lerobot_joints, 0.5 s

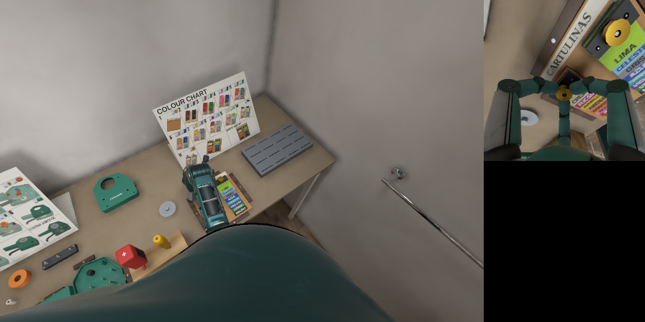R joints -30 13 81 13 -58 160, 444 235 31, -3 -3 -100, -67 -74 4, 20, tips 0 -19 135, 16 9 136, -16 9 136. Torso joints 831. Base. Head 9 57. Camera 99 11 852, 53 8 -84, 15 -99 0
{"j1.pos": -30.4, "j2.pos": 12.9, "j3.pos": 81.3, "j4.pos": 12.5, "j5.pos": -58.2, "j6.pos": 159.7, "grip.pos": 14, "thumb_x.pos": 0.0, "thumb_y.pos": -19.3, "thumb_z.pos": 135.4, "index_x.pos": 15.9, "index_y.pos": 9.2, "index_z.pos": 135.8, "middle_x.pos": -15.5, "middle_y.pos": 9.0, "middle_z.pos": 135.6, "t1.pos": 830.9, "forward.pos": 0.0, "left.pos": 0.0, "turn_left.pos": 0.0, "pan.pos": 8.9, "tilt.pos": 57.3}

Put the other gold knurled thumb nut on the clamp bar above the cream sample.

{"j1.pos": -25.4, "j2.pos": 18.2, "j3.pos": 73.6, "j4.pos": 34.3, "j5.pos": -75.8, "j6.pos": 112.5, "grip.pos": 16, "thumb_x.pos": 0.0, "thumb_y.pos": -21.5, "thumb_z.pos": 134.0, "index_x.pos": 15.3, "index_y.pos": 8.7, "index_z.pos": 132.9, "middle_x.pos": -18.0, "middle_y.pos": 10.5, "middle_z.pos": 135.6, "t1.pos": 831.0, "forward.pos": 0.0, "left.pos": 0.0, "turn_left.pos": 0.0, "pan.pos": 8.7, "tilt.pos": 57.3}
